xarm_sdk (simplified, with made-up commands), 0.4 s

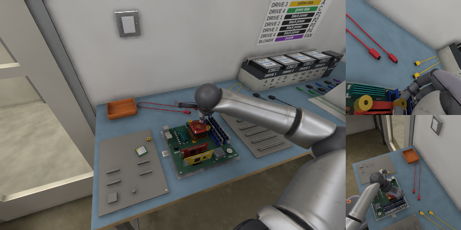R 441 -363 59, 0 1 -100, 62 -78 -1, 4, tips 15 27 90, 15 49 92, 6 38 53, -8 36 47. Base. Head -30 42. Camera 121 -46 477, 64 -37 -67, -50 -87 0
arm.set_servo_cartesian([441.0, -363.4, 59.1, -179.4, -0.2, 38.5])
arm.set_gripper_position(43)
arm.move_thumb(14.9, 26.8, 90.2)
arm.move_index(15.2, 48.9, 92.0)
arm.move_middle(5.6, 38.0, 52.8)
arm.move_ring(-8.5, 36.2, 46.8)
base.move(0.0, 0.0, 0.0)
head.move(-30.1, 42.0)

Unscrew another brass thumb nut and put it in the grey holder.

arm.set_servo_cartesian([442.4, -363.8, 58.7, -179.6, 0.0, 87.8])
arm.set_gripper_position(0)
arm.move_thumb(14.8, 35.4, 86.2)
arm.move_index(17.1, 39.0, 86.3)
arm.move_middle(5.6, 38.0, 52.7)
arm.move_ring(-8.5, 36.0, 47.2)
base.move(-0.1, 0.0, 0.0)
head.move(-30.2, 42.0)
